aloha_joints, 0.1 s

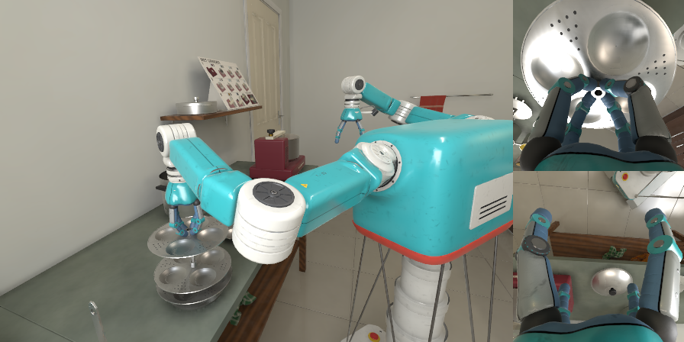R joints 94 37 -47 98 101 -115 -6, 409 -90 266, 0 0 -100, 0 100 0, 126, tips 0 -73 123, 72 0 123, 0 72 123, -72 0 123. L joints -50 78 68 104 -88 107 -64, 193 649 167, 0 1 -100, 55 -83 -1, 10, tips 0 11 121, 12 0 121, 0 -12 122, -12 0 121. Torso joints 368. Base. Camera -365 736 467, 86 -42 -29, -45 -89 -5
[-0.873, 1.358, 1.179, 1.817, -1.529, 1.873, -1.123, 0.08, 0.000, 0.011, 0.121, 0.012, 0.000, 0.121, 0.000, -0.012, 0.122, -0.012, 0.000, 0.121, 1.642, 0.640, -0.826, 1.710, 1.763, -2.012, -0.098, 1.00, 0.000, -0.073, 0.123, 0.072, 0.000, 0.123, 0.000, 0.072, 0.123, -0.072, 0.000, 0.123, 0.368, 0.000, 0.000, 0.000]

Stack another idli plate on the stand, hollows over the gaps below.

[-0.873, 1.350, 1.166, 1.822, -1.535, 1.861, -1.126, 0.00, 0.000, -0.005, 0.110, -0.013, 0.002, 0.103, 0.000, 0.013, 0.103, 0.014, 0.002, 0.102, 1.642, 0.640, -0.826, 1.710, 1.763, -2.012, -0.098, 1.00, 0.000, -0.073, 0.123, 0.072, 0.000, 0.123, 0.000, 0.072, 0.123, -0.072, 0.000, 0.123, 0.368, 0.000, 0.000, 0.000]
